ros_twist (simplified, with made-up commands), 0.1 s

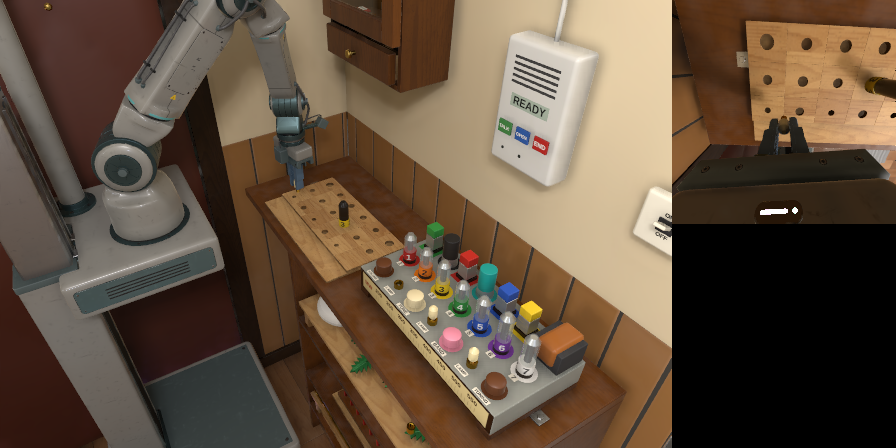R 431 83 70, 0 0 -100, 15 -99 0, 15. Base. Camera 39 -954 776, 34 71 -61, 88 -46 -5

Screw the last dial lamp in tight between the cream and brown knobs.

twist: {linear: {x: 0.009, y: -0.273, z: 0.077}, angular: {x: 0.01, y: -0.01, z: 1.53}}
gripper: {position: 0.010}
cmd_vel: {linear: {x: 0.000, y: 0.000}, angular: {z: 0.00}}
